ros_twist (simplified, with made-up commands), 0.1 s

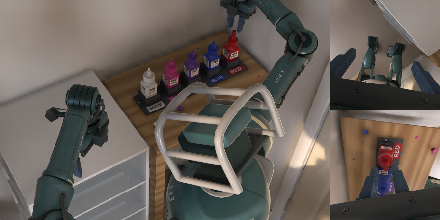R 238 -678 178, -1 -2 -100, -98 21 1, 26. L 348 58 274, 0 0 -100, 0 -100 0, 110. Base. Camera -120 653 1336, 27 -59 -77, -89 -45 3

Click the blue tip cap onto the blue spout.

right_twist: {linear: {x: 0.029, y: -0.071, z: -0.026}, angular: {x: -0.10, y: 0.04, z: 0.03}}
right_gripper: {position: 0.026}
left_twist: {linear: {x: 0.000, y: 0.000, z: 0.000}, angular: {x: 0.00, y: 0.00, z: 0.00}}
left_gripper: {position: 0.110}
cmd_vel: {linear: {x: 0.000, y: 0.000}, angular: {z: 0.00}}
